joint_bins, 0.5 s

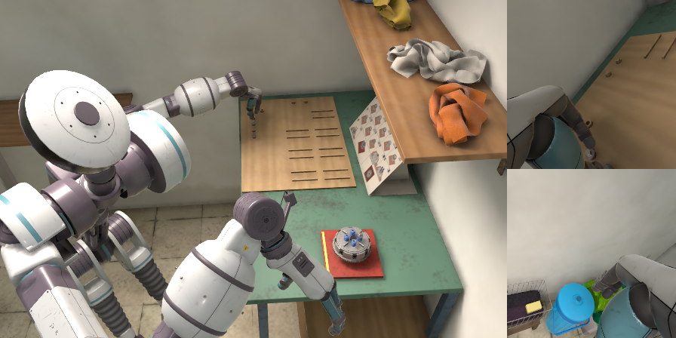R joints 108 14 -58 105 52 -114 70, 686 100 458, 0 1 -100, 100 0 0, 119, tips 21 -14 152, 30 130 154, 6 130 155. L joints -40 15 83 99 40 -67 43, -198 901 71, -1 -1 -100, 25 -97 1, 10, tips 21 -37 153, 23 -80 155, 9 -54 93. Torso joints 474. Base. Camera 959 -336 1351, -50 52 -69, 75 66 -4

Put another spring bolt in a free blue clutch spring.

128 128 128 128 128 128 128 255 128 128 128 128 128 128 128 128 128 125 130 132 107 138 140 112 20 128 128 128 128 128 128 128 128 128 128 128 128 128
